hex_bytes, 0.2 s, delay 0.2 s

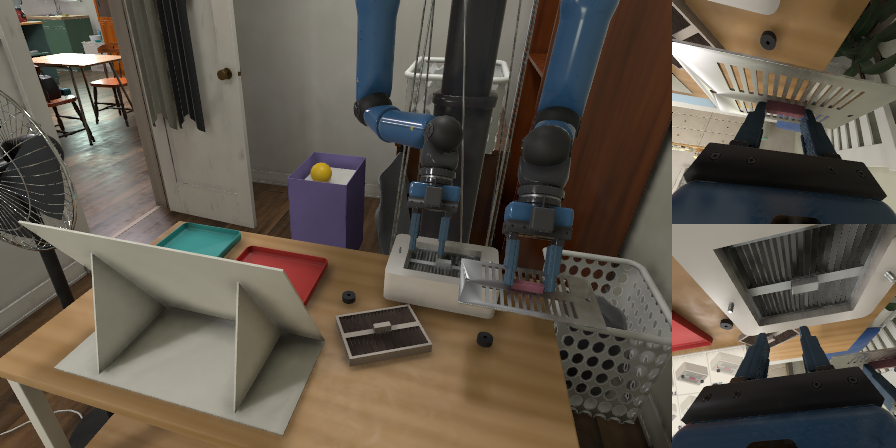R 179 445 696, -15 86 -49, 96 0 -29, 44. L 311 411 539, -17 81 -56, 96 0 -29, 49. Base. Camera 562, 0 49 87, 100 0 0

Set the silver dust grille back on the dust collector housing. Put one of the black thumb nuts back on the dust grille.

6E366E8C17F39747F588398868275E800800800942800800800
